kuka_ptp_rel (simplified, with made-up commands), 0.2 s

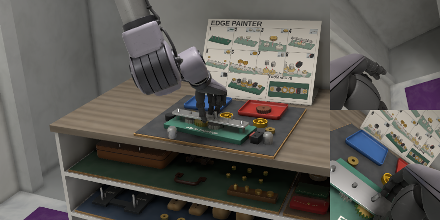R joints -21 18 98 -8 -47 43, 349 -423 59, -1 -1 -100, 88 -47 0, 32, tips 15 23 124, 23 70 125, 5 70 125, -12 43 56, -28 40 51. L joints 22 23 85 23 -70 -2, 592 425 230, 0 0 -100, -100 0 0, 96, tips 15 12 123, 26 -105 124, 5 -106 125, -16 -106 122, -40 -102 103. Torso joints 623. Base. Camera -985 -478 599, 92 13 -36, 11 -99 -7

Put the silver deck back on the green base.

R: PTP_REL {A1 0.31, A2 -0.41, A3 -1.13, A4 -0.37, A5 0.85, A6 -0.03}
R: GRIP(17.2)
